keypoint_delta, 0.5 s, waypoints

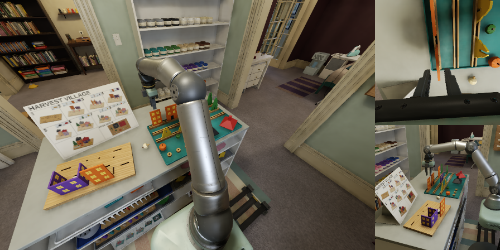R -201 428 613, 0 100 -1, 51 0 -86, 26. Base. Head -29 44. Camera 600, 0 69 72, 100 0 0

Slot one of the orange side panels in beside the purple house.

R501582498500500502500501503
